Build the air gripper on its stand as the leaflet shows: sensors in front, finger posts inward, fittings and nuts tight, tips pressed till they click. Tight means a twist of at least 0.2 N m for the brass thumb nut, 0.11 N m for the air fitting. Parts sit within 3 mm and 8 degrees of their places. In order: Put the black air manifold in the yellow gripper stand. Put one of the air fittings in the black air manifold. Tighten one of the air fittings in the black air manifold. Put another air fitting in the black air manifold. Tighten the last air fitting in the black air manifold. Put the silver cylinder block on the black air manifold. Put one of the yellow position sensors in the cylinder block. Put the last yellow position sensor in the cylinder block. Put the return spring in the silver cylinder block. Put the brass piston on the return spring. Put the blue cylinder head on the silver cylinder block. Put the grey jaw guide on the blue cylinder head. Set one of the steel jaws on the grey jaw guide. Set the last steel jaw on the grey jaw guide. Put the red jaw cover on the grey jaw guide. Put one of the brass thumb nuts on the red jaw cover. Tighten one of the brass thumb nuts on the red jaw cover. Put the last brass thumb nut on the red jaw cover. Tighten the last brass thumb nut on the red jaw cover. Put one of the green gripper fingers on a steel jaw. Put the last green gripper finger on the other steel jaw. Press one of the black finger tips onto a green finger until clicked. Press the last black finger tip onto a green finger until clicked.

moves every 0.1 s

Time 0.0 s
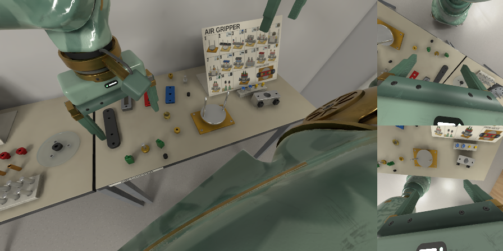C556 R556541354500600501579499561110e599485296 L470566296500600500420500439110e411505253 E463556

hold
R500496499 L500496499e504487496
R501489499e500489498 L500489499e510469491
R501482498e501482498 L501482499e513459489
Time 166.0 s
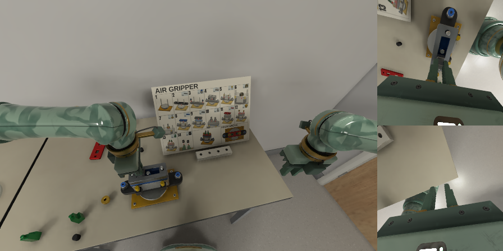C548 R581616302500600501600500500022e634544256 L462609300500600500521500402011e391550290 E500548

hold
hold
L500502499
L500505499
L500507499
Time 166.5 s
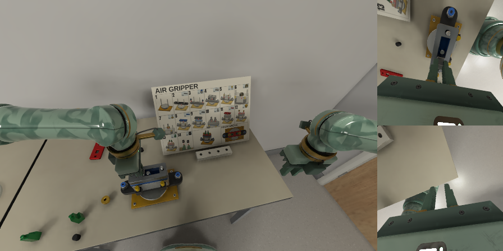C548 R581616302500600501600500500022e634544256 L462611300500600500521500402011e391551290 E500548

L500506500
L500504500
L500503500
hold
hold
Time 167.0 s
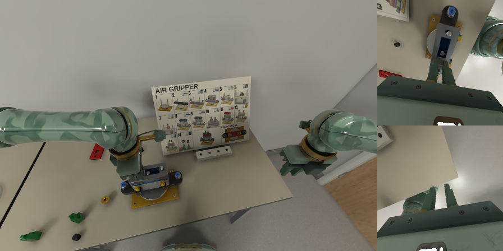C548 R581616302500600501600500500022e634544257 L463613300500600500520500402011e391553290 E500548

hold
L500501499500500499514
L500501499500500499511
L500501500500500500500
hold
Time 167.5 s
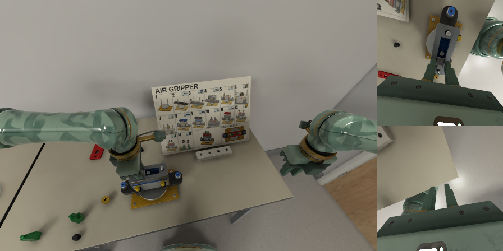C548 R581616302500600501600500500022e634544256 L463613300501600500520500402022e391553290 E500548

L500495500
L499488500
L499480500
L499474500
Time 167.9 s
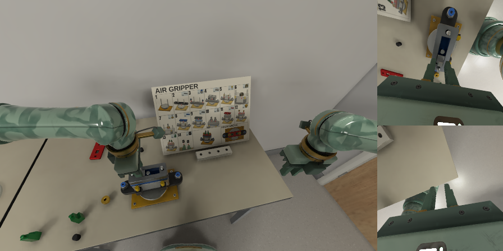C548 R581616302500600501600500500022e634544256 L462608300501600500520500402022e390550290 E500548

L490477502500499501500
L474486507500497501500
L458493513500495500504
L447498517500493500500
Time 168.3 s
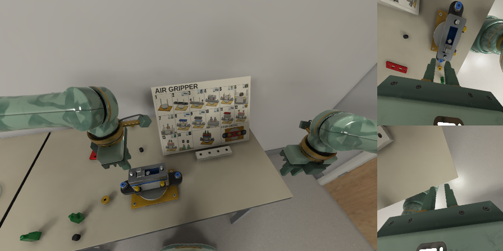C548 R581616302500600501600500500022e634544256 L452602303500600501524501403026e382545283 E500548

L447498516500493500500
L454495514500493500500
L467497510
L481502506500498501500
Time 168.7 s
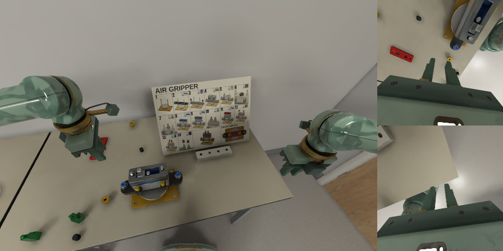C548 R581616302500600501600500500022e634544256 L435600309501600501533500406026e372544270 E500548

L492505502
L497503501
hold
hold
hold
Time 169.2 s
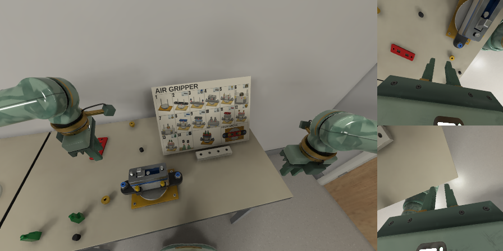C548 R581616302500600501600500500022e634544256 L431602310500600501533500406026e372545268 E500548

L501500500500499500500
L502500502501498499500
L503501506503496498500
L504502511505494497500
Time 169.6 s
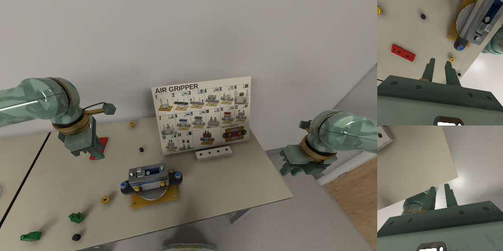C548 R581616302500600501600500500022e634544256 L432602311501600502536502407026e372545269 E500548

L506503516507491495500
L507503521509489494500
L508503525512486492500e500513497
L508502530514484490500e501518496
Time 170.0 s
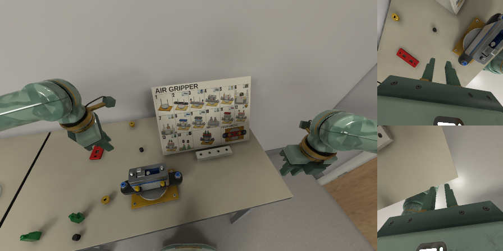C548 R581616302500600501600500500022e634544256 L435604321510598518554510417026e372548268 E500548

L507501534515482488500e501519495
L506498538517480487500e500517494
L504495541519479485500e500519492
L500492543520479483500e499521489
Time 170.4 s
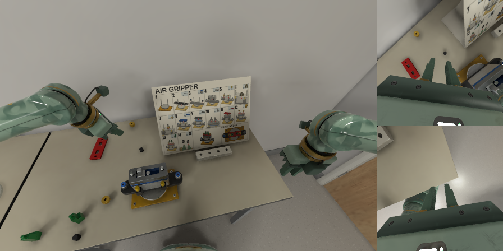C548 R581617302500600501600500500022e634544256 L437603336518589541575514436026e372556266 E500548

L495488543522479481500e499522486
L489485542523480481500e499522484
L483481538524481481500e499521482
L477479534524482481500e499521479
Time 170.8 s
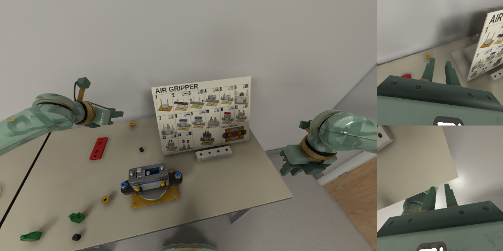C548 R581616302500600501600500500022e634544256 L432596355523562575594505467026e372565260 E500548

L472477528525485482500e499521476
L468477521525488483500e499520474
L466479512524491486500
L466481504522494489500
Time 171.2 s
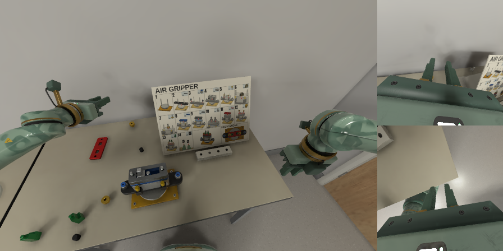C548 R581616302500600501600500500022e634544256 L421588363520532592598492482026e371573250 E500548

L467485496520498492500e500514469
L469491489517501496500e500511468
L472498482513504499500e500508468
L475505478509506501500e500506468
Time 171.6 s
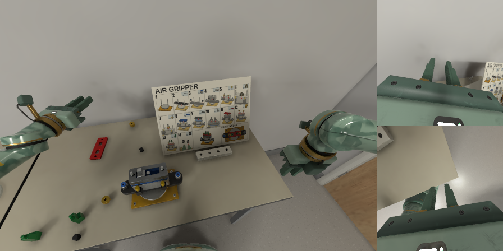C548 R581616302500600501600500500022e634544256 L406585358524507597597489477026e371576237 E500548

L478512474504507504500
L480519471500508506500
L481524469496509507500e500498471
L480529467492509508500e500495473
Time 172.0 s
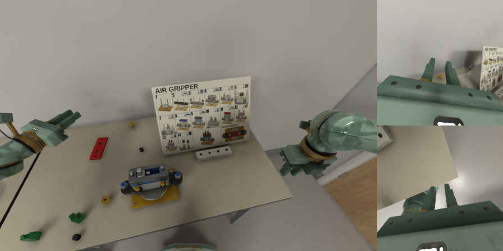C548 R581616302500600501600500500022e634544256 L399591347533509594594496467026e370576224 E500548

L479533466488508509500e499492475
L478534466486506509500e499490478
L477534466484505509500e499490480
L477531467484504508500e499490483
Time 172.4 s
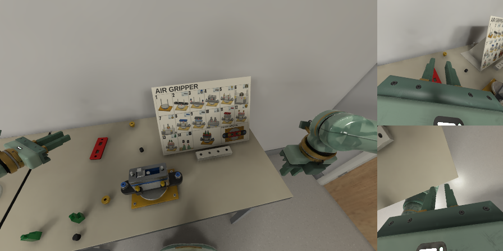C548 R581616302500600501600500500022e634544257 L389607331540534585590501457026e370573214 E500548

L477528468484502507500e499490485
L478524471485501506500e498488488
L480521474487500506500e498489491
L483516478489500505500e499492493
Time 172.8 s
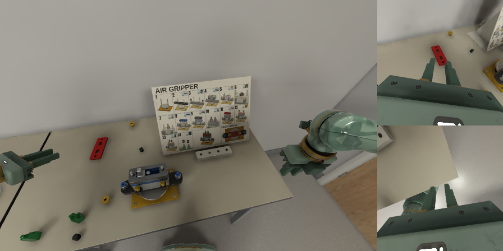C548 R581616302500600501600500500022e634544257 L381616320537552577590500456026e370569209 E500548

L487511483492500504500
L491507489494500503500
L495504495
hold
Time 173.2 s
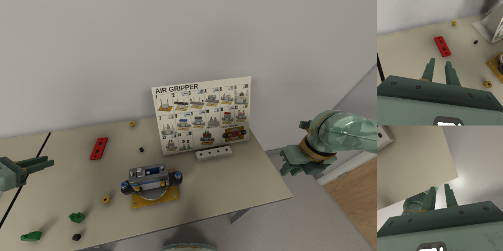C548 R581616302500600501600500500022e634544257 L377620315535560572590500456026e370566207 E500548

hold
hold
B500500498
B499503491
B498507481
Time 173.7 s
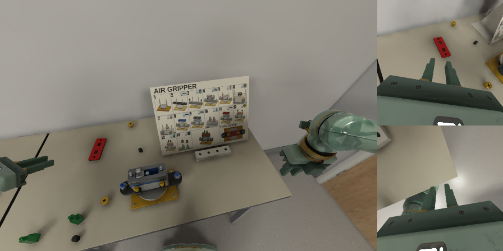C548 R580617302500600501600500500022e634544256 L377620315535560572590500456026e369566207 E500548

B497512470
B496515460
B495519450
B495522441
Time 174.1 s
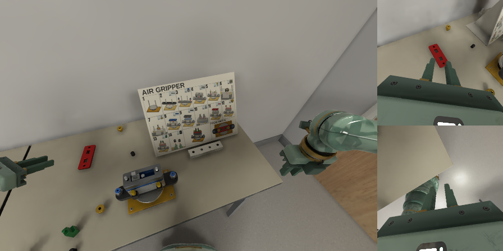C548 R580617302500600501600500500022e634544260 L377620315535560572590500456026e371566205 E500548

B495525434
B494528428
B493529424
B493531420
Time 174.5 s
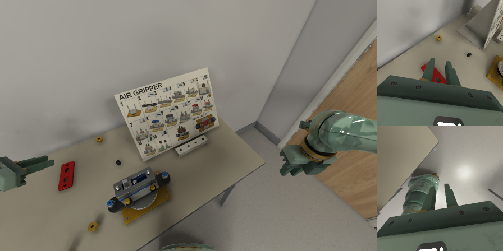C548 R581616302500600501600500500022e635544261 L377620315535560572590500456026e371566204 E500548

B494532418
B494532418
B493531419
B493530422
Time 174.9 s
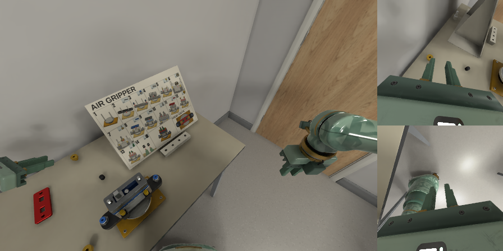C548 R581616302500600501600500500022e634544256 L377620315535560572590500456026e370566207 E500548

B494528427
B495525433
B495523438
B495520448
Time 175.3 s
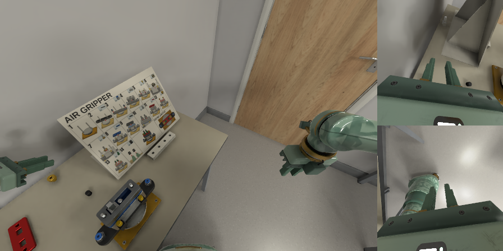C548 R581616302500600501600500500022e635544259 L377620315535560572590500456026e371566205 E500548

B496517456
L500499499 B497513467
B498509477
B499504488
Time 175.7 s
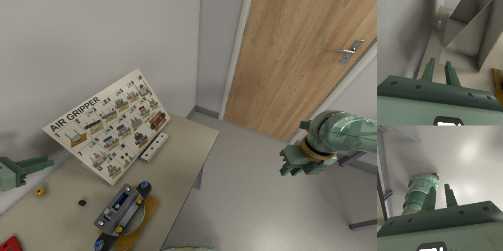C548 R581616302500600501600500500022e635544257 L377620315535560572590500456026e370566207 E500548

hold
hold
hold
hold
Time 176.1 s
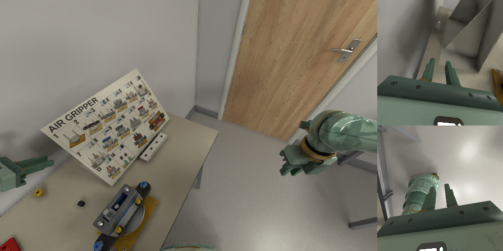C548 R581616302500600501600500500022e634544256 L377620315535560572590500456026e370566207 E500548

L502499508
L506498517500499500500
L509497526
L512496531500499500500
